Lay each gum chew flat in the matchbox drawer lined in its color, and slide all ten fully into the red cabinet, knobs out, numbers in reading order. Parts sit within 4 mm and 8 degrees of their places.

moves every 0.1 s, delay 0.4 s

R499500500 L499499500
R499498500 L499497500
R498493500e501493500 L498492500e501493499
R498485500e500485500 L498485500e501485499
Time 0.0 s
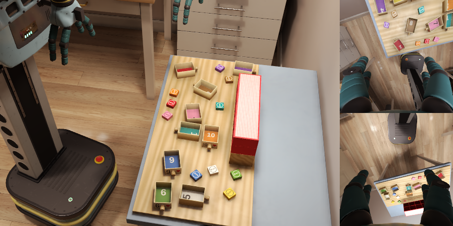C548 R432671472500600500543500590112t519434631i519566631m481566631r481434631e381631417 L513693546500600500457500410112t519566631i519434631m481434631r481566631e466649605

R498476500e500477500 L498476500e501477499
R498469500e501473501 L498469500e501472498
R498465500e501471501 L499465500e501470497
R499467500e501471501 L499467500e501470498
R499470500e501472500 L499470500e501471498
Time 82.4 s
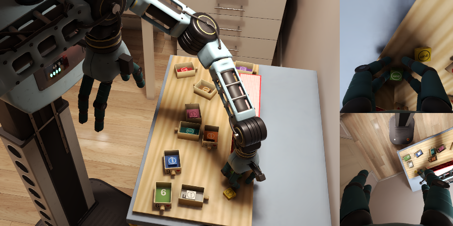C548 R470637388500600500553500585112t519434631i519566631m481566631r481434631e413597339 L549758421500600500409500458020t519518631i519483631m481479631r481521631e516671482

L499475500t500503501i500493502m500504500r500498500
L497468500500502500500
L490470498500508500500m500505499
L479477494500517501500m500506499r500496500
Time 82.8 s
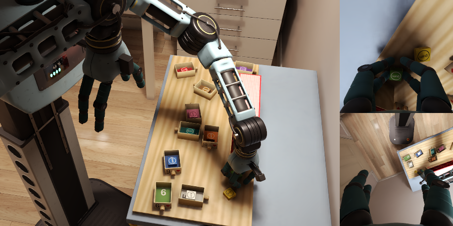C548 R470637388500600500553500585112t519434631i519566631m481566631r481434631e413597339 L549757421500600500409500458009t519515630i519490629m481479631r481519631e516671482

L465486490500530502500r500496499
L452493486500541503500m500507499r500495499
L443497485500549503500m500507498r500494498
L439499484501552503500r500493498
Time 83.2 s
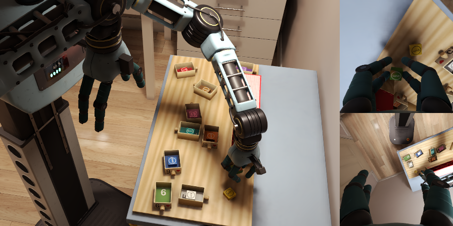C548 R470637388500600500553500585112t519434631i519566631m481566631r481434631e413597339 L547747420501600500407500464019t519518631i519483631m481479632r481521632e519666487

L438500486501554503500m500508498
L438500487501554503500m500508497r500492497
L439499488501554503500
L439499489502554502500m500509497r500491497
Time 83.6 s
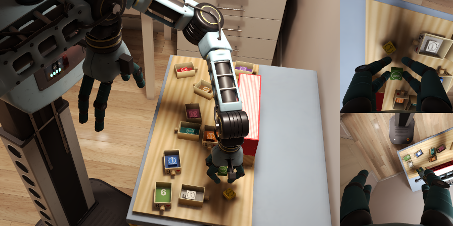C548 R470637388500600500553500585112t519434631i519566631m481566631r481434631e413597339 L533746416498600500400498505019t519518631i519483631m481480632r481521632e519666487

L440500490502554502500
L441500491503554501500m500509497r500490497
L445499492502551501500m500510497
L451499493502546501500r500489497
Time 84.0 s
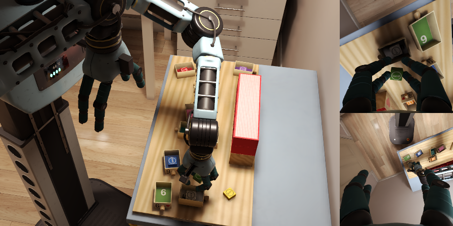C548 R470637388500600500553500585112t519434631i519566631m481566631r481434631e413597339 L513746411497600503421496561019t519518631i519483631m481480632r481521632e519667483

L463499495502535501500r500488497
L476499497501523501500
L488499499501512501500m500511496r500488496
Lr500487496
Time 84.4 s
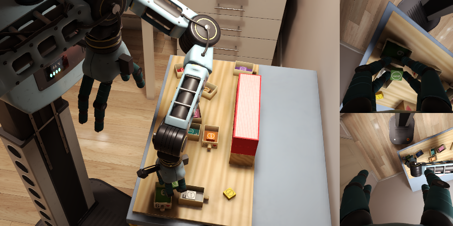C548 R470637388500600500553500585112t519434631i519566631m481566631r481434631e413597339 L495746408499600507469493595019t519518631i519483631m481481632r481520632e517667475

Lm500512496
hold
Lr500486495
Lm500513496
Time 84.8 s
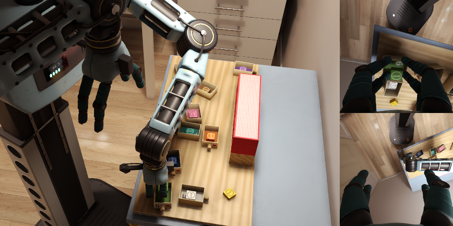C548 R470637388500600500553500585112t519434631i519566631m481566631r481434631e413597339 L487746406500600509495491600019t519518631i519483631m481480632r481520632e515666469

L499500501r500485495
hold
L499500502m500514495r500485495
Lm500515495r500484494
hold
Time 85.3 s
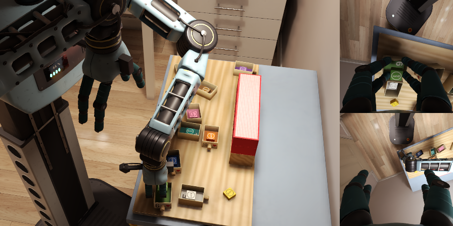C548 R470637388500600500553500585112t519434631i519566631m481566631r481434631e413597339 L487746407500600509496491600019t519518631i519483631m481480631r481520632e515666469

L500500501
Lm500516494r500483494
hold
Lm500517494
L499502501
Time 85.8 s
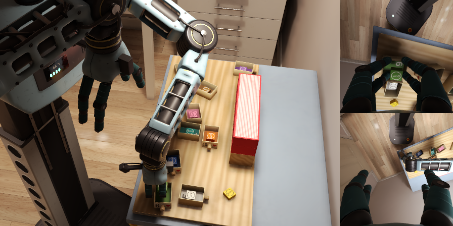C548 R470637388500600500553500585112t519434631i519566631m481566631r481434631e413597339 L487746407500600509496491600019t519518631i519483631m481480632r481519631e515667469

L499506502r500482494
L499511502m500518494
L499514502
L499514501r500481493
L499512501m500519493
L499508500
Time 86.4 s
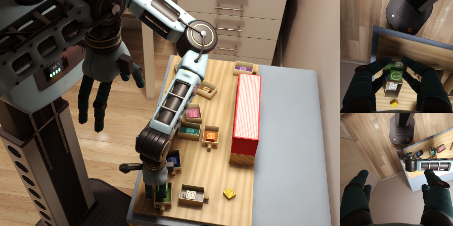C548 R470637388500600500553500585112t519434631i519566631m481566631r481434631e413597339 L487747407500600509496491600019t519518631i519483631m481480631r481519631e514667469

Lr500480493
Lm500520493
L500500501r500480492
Lm500521492
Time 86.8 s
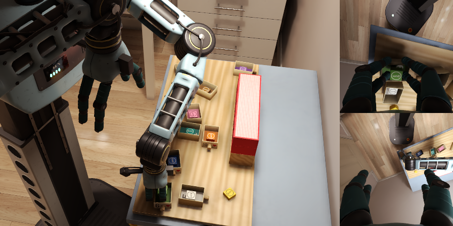C548 R470637388500600500553500585112t519434631i519566631m481566631r481434631e413597339 L487751407500600509496491599019t519518631i519483631m481480632r481519632e513669468

hold
Lr500479492
hold
Lm500522491r500479491
L500499501
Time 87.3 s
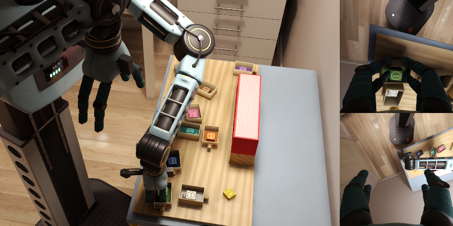C548 R470637388500600500553500585112t519434631i519566631m481566631r481434631e413597339 L487752407500600509496491600019t519518631i519483631m481480632r481519632e513669468

Lr500478491
Lm500523491
hold
Lm500524490r500478490
hold
Lt500506500i500494500m500518491r500483491
Lr500484492
Lm500516491r500485492
Lm500515493r500485493
L499499501
L499495501m500514494r500486494
L499491501m500513495r500487495
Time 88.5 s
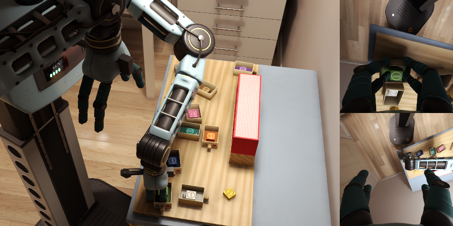C548 R470637388500600500553500585112t519434631i519566631m481566631r481434631e413597339 L487752407500600509496491600029t519523631i519478631m481481630r481520630e513669468

L500487503500499500500m500512495
L502486507500495499500t500506500i500493500m500505497r500494497e505498509
L506489517499486500500t500514500i500485500m500494499r500505499
L510494529499475500500m500491500r500508500
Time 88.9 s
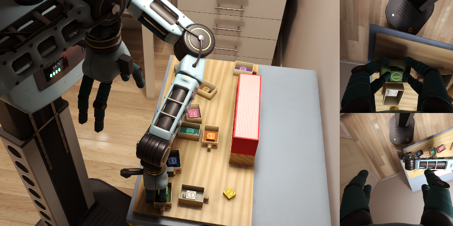C548 R470637388500600500553500585112t519434631i519566631m481566631r481434631e413597339 L487752407500600509496491600031t519524631i519477631m481481629r481520630e513669468

L514498542499463500500m500488501r500511501
L516499551500455500500i500496500m500487502r500513502
L516500556500451500500m500489502r500511502
L515500557500449500500r500508501
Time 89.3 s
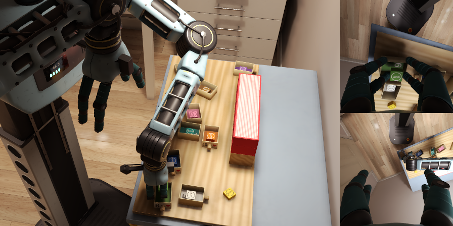C548 R470637388500600500553500585112t519434631i519566631m481566631r481434631e413597339 L488748409500600508491492599042t519529631i519471631m481479629r481521629e515668471

L514500556500449499500
L513500555500448499500m500498500
L513500554500449499500
L513500552500449499500
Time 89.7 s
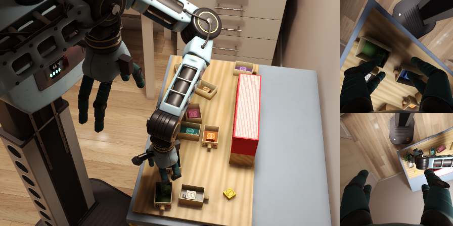C548 R470637388500600500553500585112t519434631i519566631m481566631r481434631e413597339 L492747423496600506448493585059t519537631i519462631m481466630r481534631e519668488

L512500552500449499500
L512500550500449499500
L511500549501448499500
L511500548501448499500
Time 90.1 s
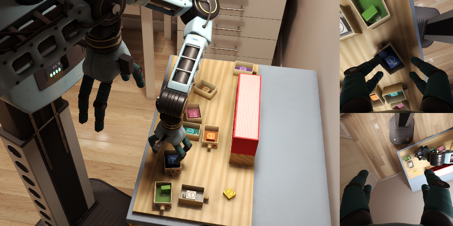C548 R470637388500600500553500585112t519434631i519566631m481566631r481434631e413597339 L497748441495600503410494543059t519538631i519462631m481462631r481538631e518666509

L511500547501448500500
L512500545501449499500
L513499544501449499500
L514499543501449499500
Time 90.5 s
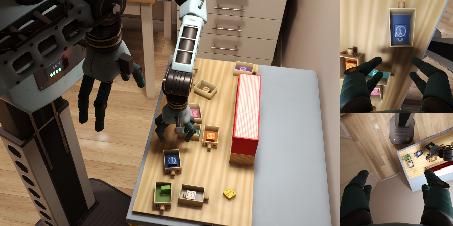C548 R470637388500600500553500585112t519434631i519566631m481566631r481434631e413597339 L501748457495600499401495487059t519538631i519462631m481462631r481538631e513661527

L515499542501449499500
L515500542501449500500
L517500541501449500500
L518500541501449500500
